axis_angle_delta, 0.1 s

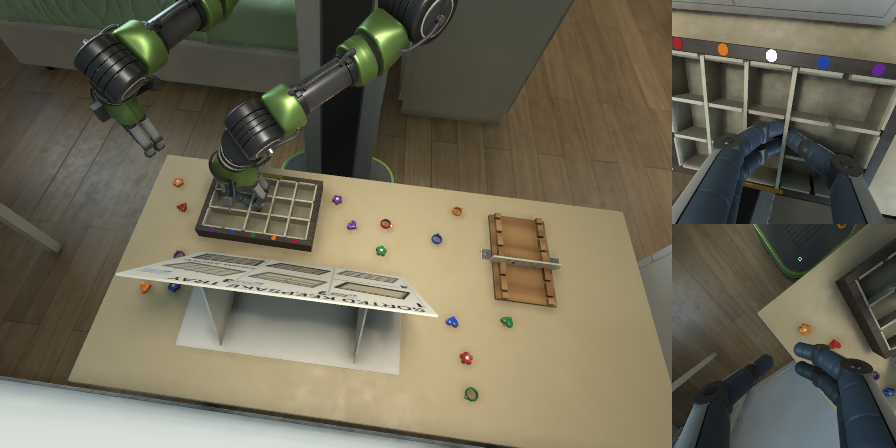R 323 -381 114, -1 0 -100, 53 85 0, 22, tips 0 -20 146, 12 19 146, -12 19 146. L 389 -154 37, 0 12 -99, 2 -99 -12, 0, tips 0 9 144, 12 -6 146, -12 -7 146. Base. Camera 797 56 730, -48 -3 -88, -11 99 3

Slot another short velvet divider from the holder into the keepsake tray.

right position: 0.0 0.0 0.0; gripper: 2.2; thumb: 0.0 0.1 0.0; index: 0.0 0.0 0.0; middle: 0.0 0.0 0.0
left position: 0.0 0.0 -0.6; thumb: 0.0 -1.7 -0.8; index: 0.0 1.7 -0.9; middle: 0.0 1.6 -0.8
base: 0.0 0.0 0.0
